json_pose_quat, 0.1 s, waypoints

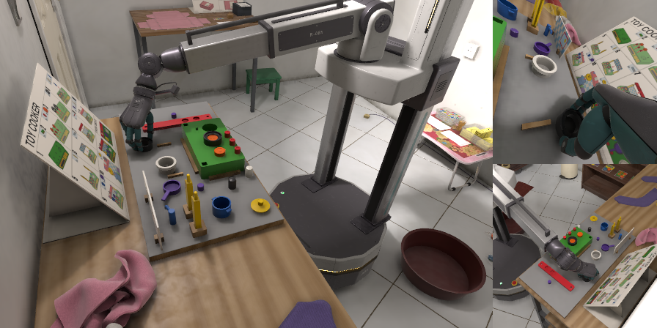R 805 -157 879, 0 0 -100, 83 56 0, 49, tips 16 14 122, 24 77 123, 6 78 123, -8 30 74, -17 31 65. Base. Camera 1080 712 1473, -49 -62 -61, -81 59 4
{"arm": {"position": [0.805, -0.157, 0.879], "rotation": [0.002, 0.469, 0.883, 0.000], "gripper": 0.049, "thumb": [0.016, 0.014, 0.122], "index": [0.024, 0.077, 0.123], "middle": [0.006, 0.078, 0.123], "ring": [-0.008, 0.030, 0.074], "little": [-0.017, 0.031, 0.065]}, "base": [0.000, 0.000, 0.000]}

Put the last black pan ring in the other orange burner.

{"arm": {"position": [0.806, -0.157, 0.899], "gripper": 0.034, "thumb": [0.016, 0.028, 0.119], "index": [0.023, 0.069, 0.122], "middle": [0.006, 0.071, 0.121], "ring": [-0.008, 0.029, 0.070], "little": [-0.016, 0.030, 0.061]}, "base": [0.001, 0.000, 0.000]}
